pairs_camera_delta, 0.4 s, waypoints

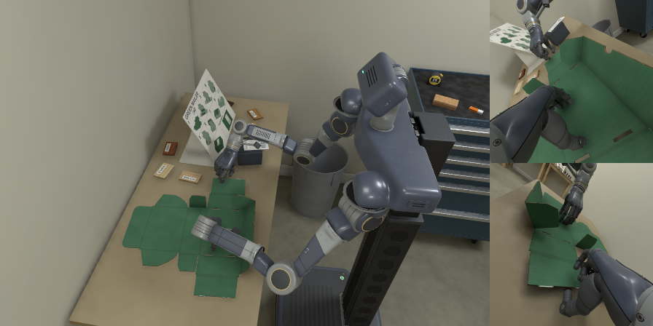R -81 74 1719, -11 84 54, -46 43 -77, 28, tips 17 17 107, 16 78 108, 6 43 75, -10 40 66, -22 39 59. L -111 287 1495, -3 73 68, -9 67 -73, 72, tips 15 -3 125, 21 -89 125, 4 -91 125, -12 -92 122, -27 -92 108. Base. Camera 1241, 2 -74 -68

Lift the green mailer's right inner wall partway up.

R: position x=-3 y=+30 z=-7 grip=+1 thumb thumb_x=+0 thumb_y=+0 thumb_z=+0 index index_x=+0 index_y=-1 index_z=+0 middle middle_x=+0 middle_y=+0 middle_z=+0 ring ring_x=-1 ring_y=+0 ring_z=+0 little little_x=+1 little_y=+0 little_z=+0 | L: position x=+1 y=+9 z=+5 rotation rx=+0.4 ry=+0.8 rz=+0.0 grip=-2 thumb thumb_x=+0 thumb_y=-2 thumb_z=+0 index index_x=+0 index_y=-1 index_z=+0 middle middle_x=+1 middle_y=+1 middle_z=+0 ring ring_x=+0 ring_y=+0 ring_z=+0 little little_x=+0 little_y=-1 little_z=-1 | base forward=+0 left=+0 turn_left=+0.0
